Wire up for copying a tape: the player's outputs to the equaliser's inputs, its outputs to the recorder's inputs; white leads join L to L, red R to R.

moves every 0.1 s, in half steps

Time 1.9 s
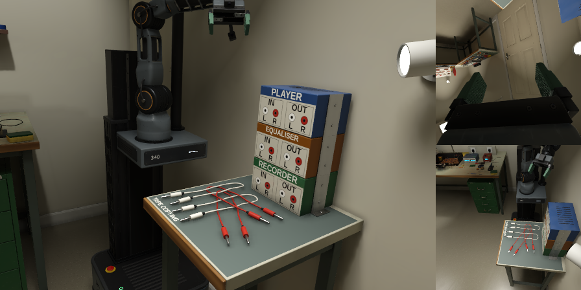C516 R508486493503562422600496501094e433472572

hold
B505500500
B517500500
B532500500
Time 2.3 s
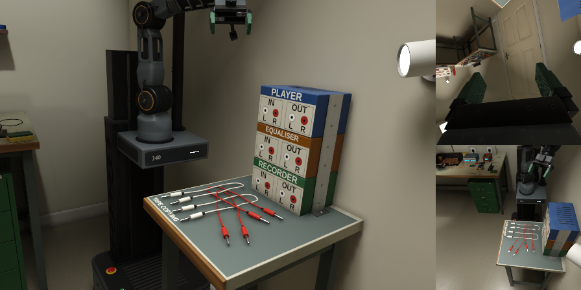C516 R510485490504562422600496501094e435472569

B545500500
B553500500
B555500500
B552500500
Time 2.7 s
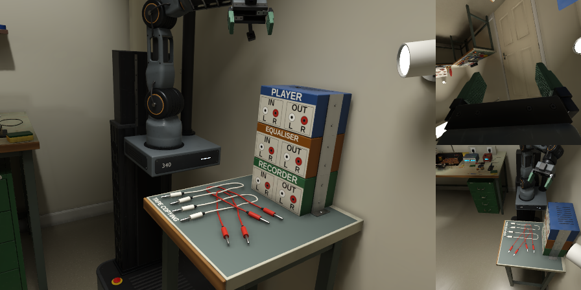C516 R524486471503562422600496501094e447472552

B543500500
B529500500
B513500500
hold
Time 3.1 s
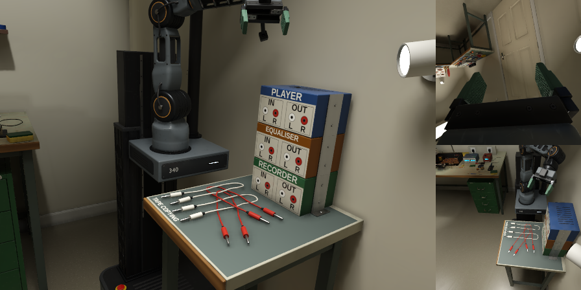C516 R530486462503562422600496501094e455472541

hold
hold
hold
hold
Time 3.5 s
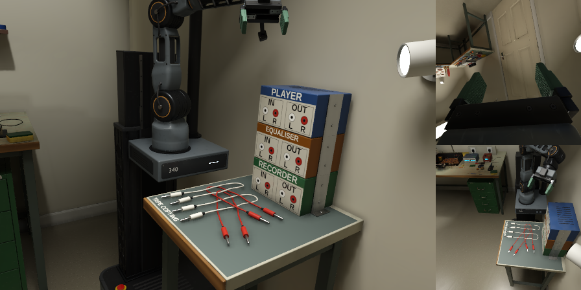C516 R529486463503562422600496501094e454472541

hold
hold
R499510496503502495460
R496526493508506488460
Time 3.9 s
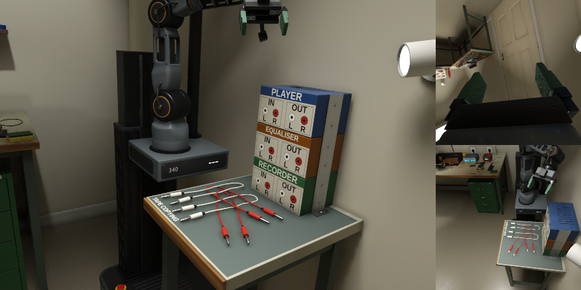C516 R529487462504563423600493500094e454472541

R493548485516512479460
R491566479523516468500
R489582478529524460460
R489588481534530456460
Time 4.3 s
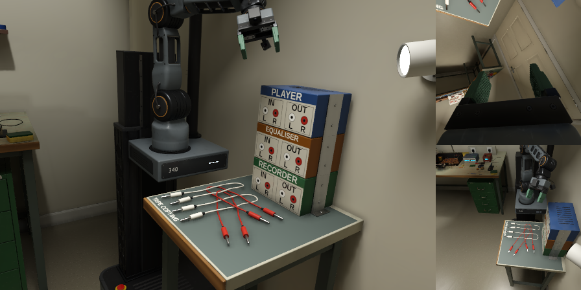C516 R527502458511575434594470482070e454472542

R492588484535534455460
R491582486533538455460
R492576491531542456467
R494572492532544458500
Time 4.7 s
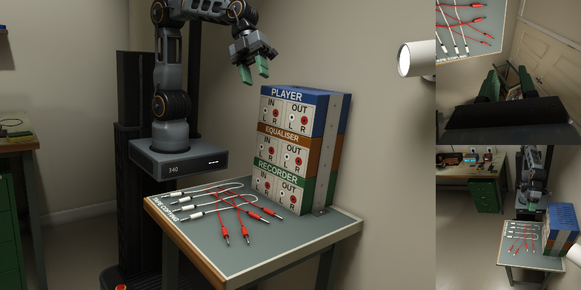C516 R525520456521584449569451447034e456472542

R495566494534544459500
R496562495532546460500
R496558498531548462500
R496554498529550463500
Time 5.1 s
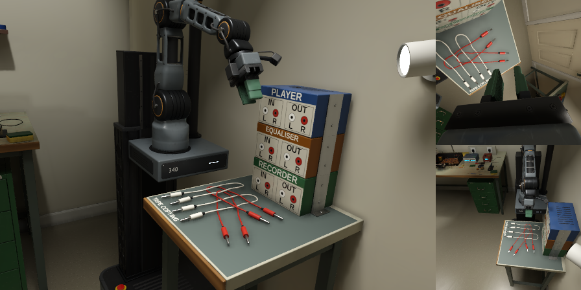C516 R525533455530587460530452418023e458472540

R497548497527552464500
R497546497527554464500
R497544500527554464500
R496544498526554465500
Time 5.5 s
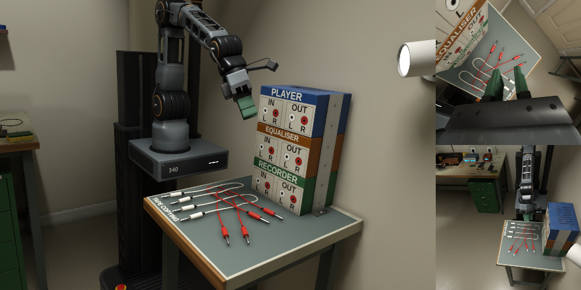C516 R524543454538585464482469407023e460472539

R496542498526554468500
R494540499524556470500
R496534501521552472500
R497526503518544478500
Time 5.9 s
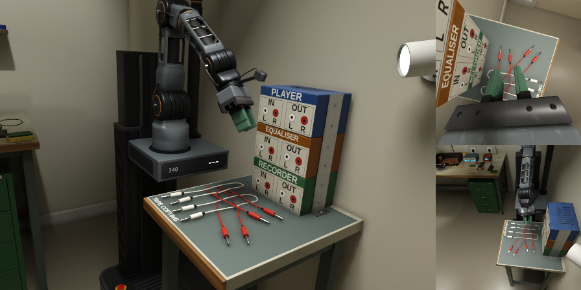C516 R523551454542583462442492419023e461472537

R496518501513530484500
R497512503508518491500
R498506501
R500502500502502499500
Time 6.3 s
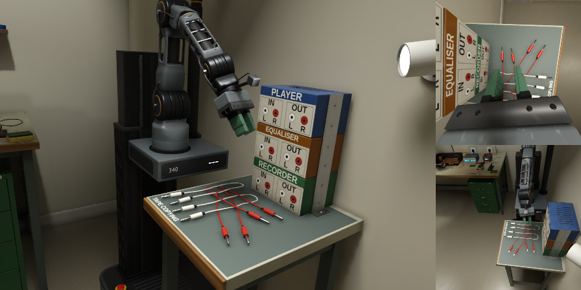C516 R523554454542582461432500426023e461472537

hold
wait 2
R500502500
R500510500e500512500
R500524500e500526500
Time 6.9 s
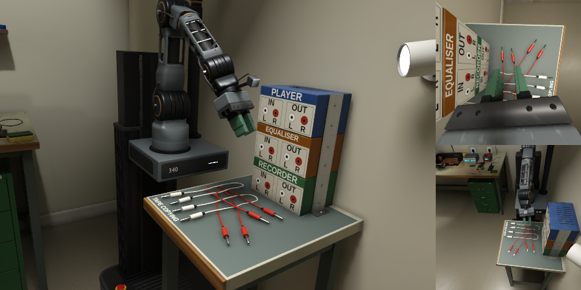C516 R523554454542582461432500426023e461473537

R500536500e498538501
R500544500e502542499
R500554500e503542495
R500550500e502542496
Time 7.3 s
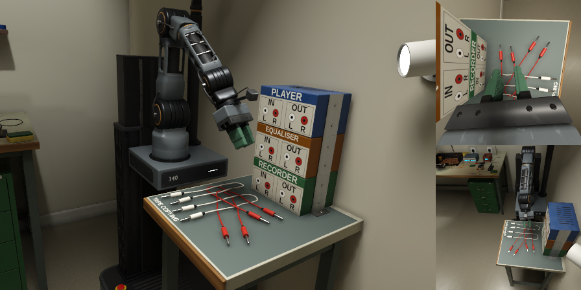C516 R523564454542582461432500426023e462481536

R500542500e500542500
R500538500e498542501
R500542500e500542500
R500542500e500542500
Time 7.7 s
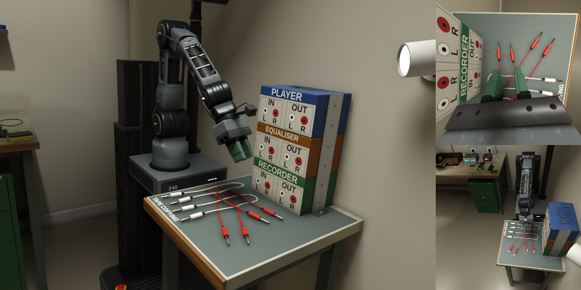C516 R523574454542582461432500426023e462491536

R500542500e500542500
R500540500e500542500
R500542500e500542500
R500544500e500542500
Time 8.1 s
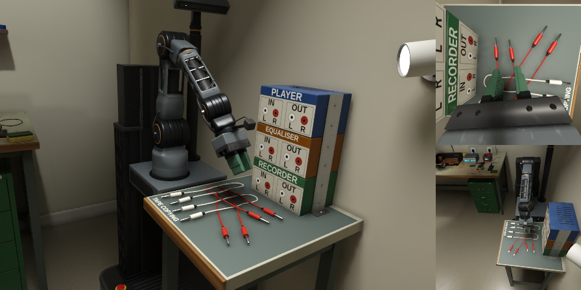C516 R523583454542582461432500426023e462500536

R500542500e500542500
R500540500e498542501
R500538500e498542501
R500534500e498542504
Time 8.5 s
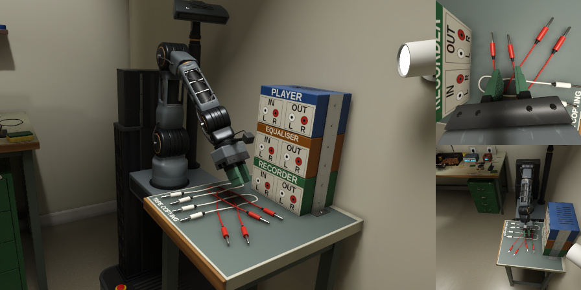C516 R523592454542582461432500426023e462509536

R500524500e497536505
hold
hold
hold
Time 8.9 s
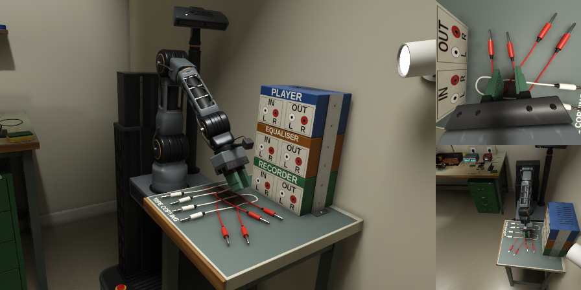C516 R523594454542582461432500426023e461513537

hold
R500502500
hold
R506508492
R513516481
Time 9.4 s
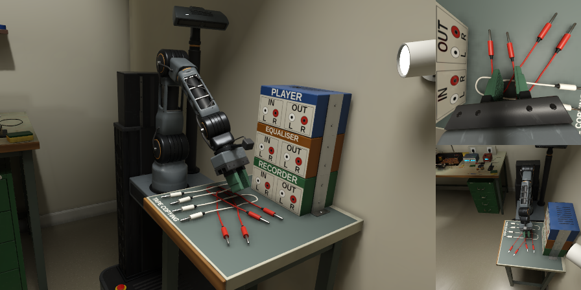C516 R523595454542582461432500426023e462513536

R521526472498498501500
R527534467498496501500
R529540466
R524544467500498500500
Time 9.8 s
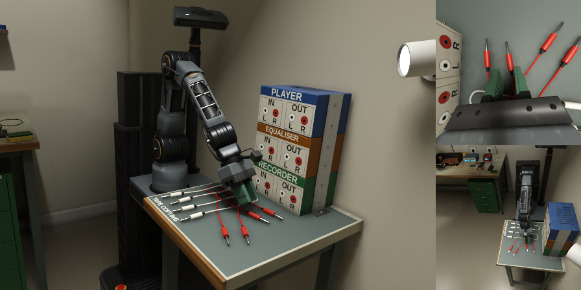C516 R528602447542582462434500425023e468515526

R518538478
R510530487
R505520493
hold
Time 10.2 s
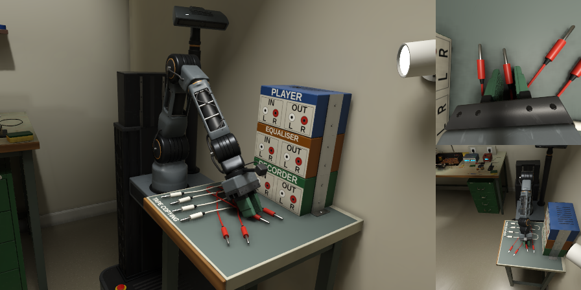C516 R531608444543582462434500425024e472517520

R502508499
hold
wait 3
R502508499500500500476
hold
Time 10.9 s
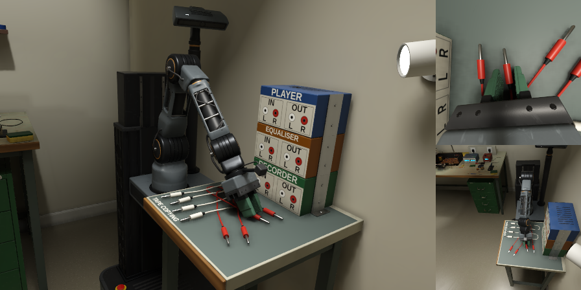C516 R531608444543582462434500425023e472517519

hold
hold
hold
hold
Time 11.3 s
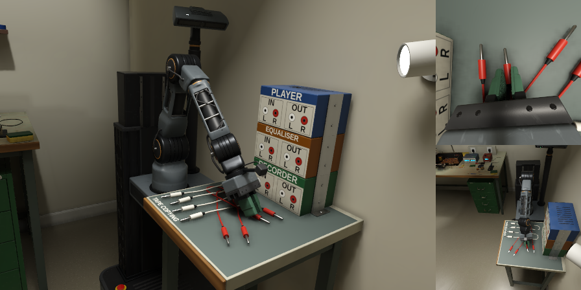C516 R531608444543582462434500425012e472517519

hold
hold
hold
hold
R499496498
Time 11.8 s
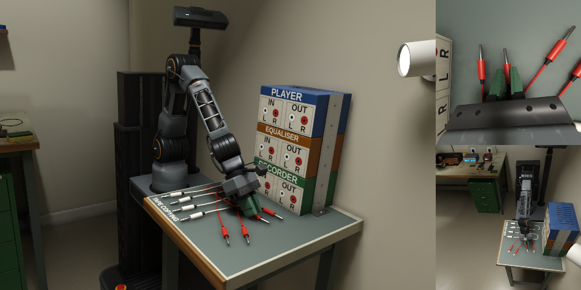C516 R531608444543582462434500425012e472517519

R500478500498498501500
R501448504498492501500
R498434510501484502500
R497452515501470502500
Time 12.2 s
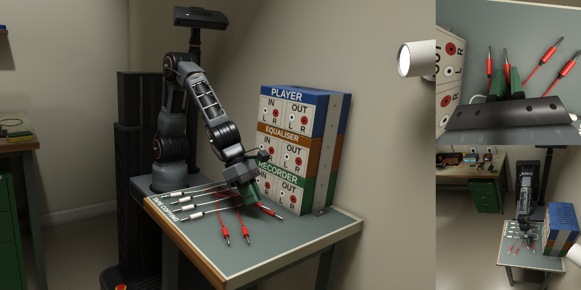C516 R531598445546582466441499419012e469515524

R498482523501458502500
R497498528501448502500
R496502532501444502500
R495504535501440502500
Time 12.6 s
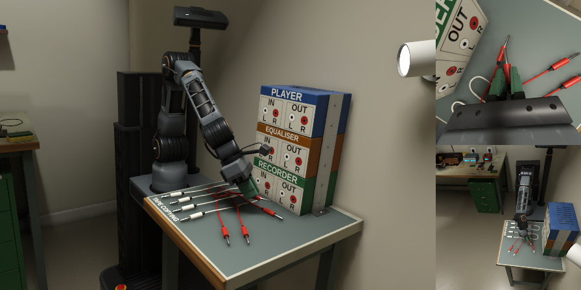C516 R530597451554583486476500403012e468515524

R494506536501438502500
R491506536500438500500
R491506536500438500500
R490506535502438499500
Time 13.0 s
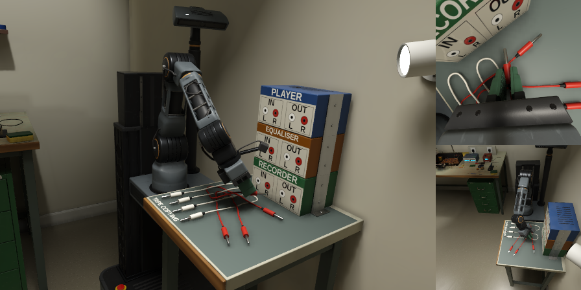C516 R529598459555583512522500403012e469516521

R491506533502440499500
R501506536500448497500
R512508537502460499500
R517506527500476500500
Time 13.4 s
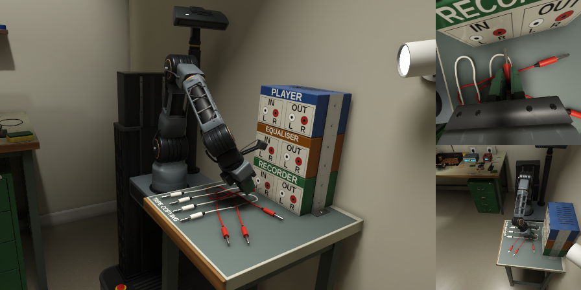C516 R529600467548582531554500416012e471517517

R518504516500490500500
R510502509
hold
R500500500
hold
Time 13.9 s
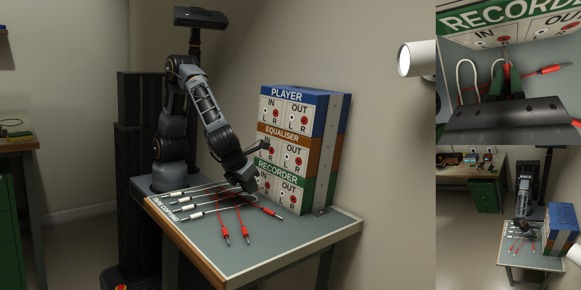C516 R531600468548582532556500417012e472517517

hold
R506500501506500492500
R510498502510500487500
R506498501507500489500
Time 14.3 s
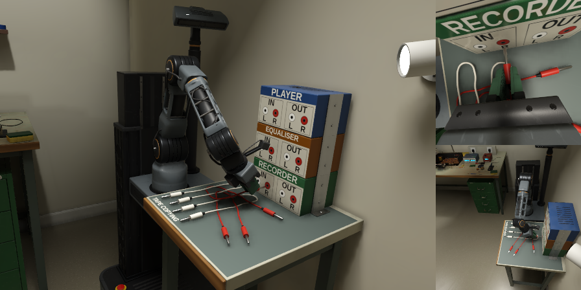C516 R533600468551578535556500417012e472518515

hold
hold
hold
hold
R504500502
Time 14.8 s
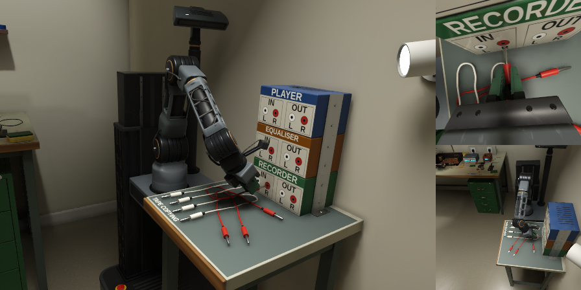C516 R533600469553577536556500417012e472518515

R508500506498500501500
R512500508
R513500510498500501500
R512500508
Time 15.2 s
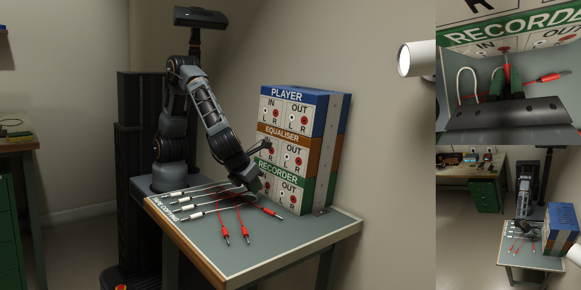C516 R535600470552578535556500417012e473518516

R508500506
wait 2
R502500499
hold
R503500500
R509500505
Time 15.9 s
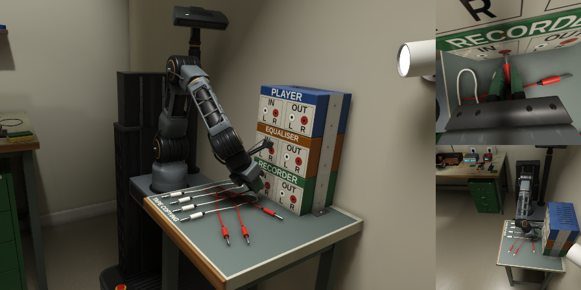C516 R536600471552578535557500418012e473518516

R517500512
R521498513
R523498515
R521500513
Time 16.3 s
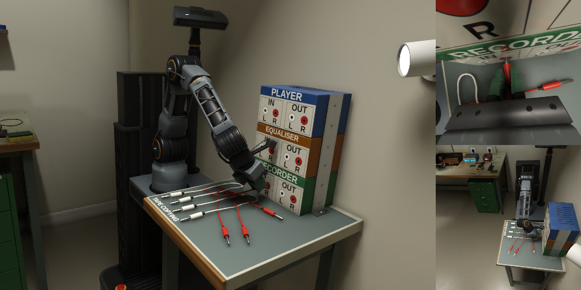C516 R539600473551579535556500417012e474517517

R524500516
R526500515
R520500512
hold
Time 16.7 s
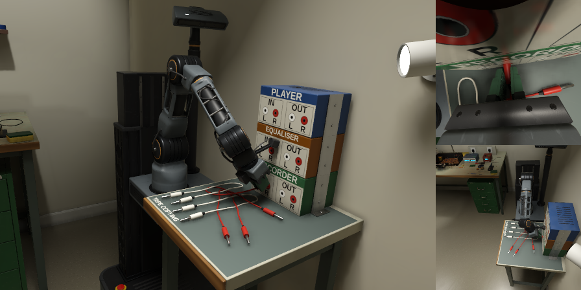C516 R541600474551579535556500417012e474517518

hold
R508500504502500499500
R501500502500500500500
R499500498
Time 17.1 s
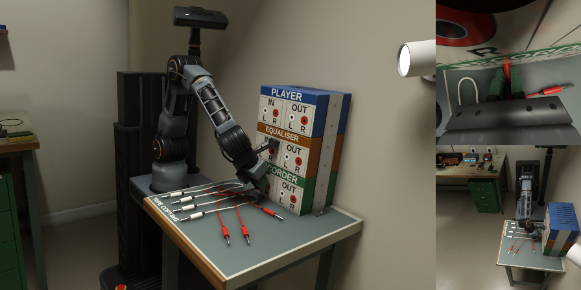C516 R541600474551579534556500417012e474517518

R497500497
hold
hold
R497500497500500500512
hold
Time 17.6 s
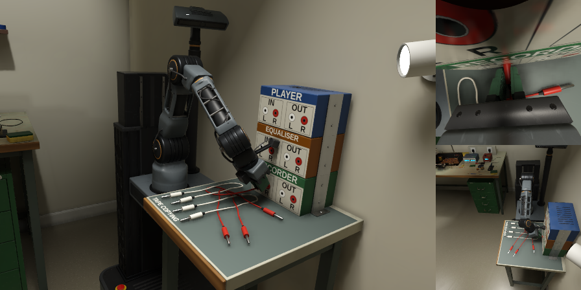C516 R541600474551579535556500417012e474517518

hold
hold
hold
R498500501
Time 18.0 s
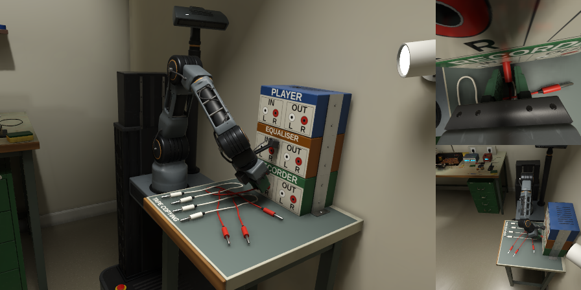C516 R540600474551579535556500417024e474517517

R496494498
R485482492
R475470482500510500500
R467462476500528500500
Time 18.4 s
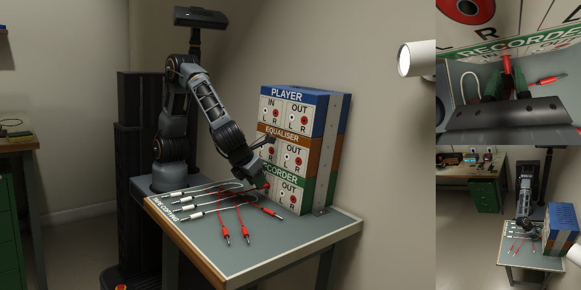C516 R536595471553579532551500414024e472517519

R467464476498546501500
R472474479500558503500
R479484484500564503500
R482488484500566503500
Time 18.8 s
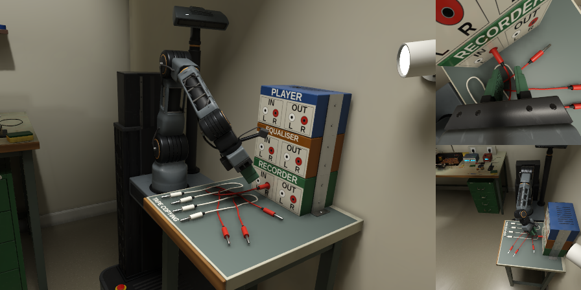C516 R531590467560580506510500401024e465514530

R479488484500566503500
R476490484500564503500
R473492483500562503500
R470492483501560502500
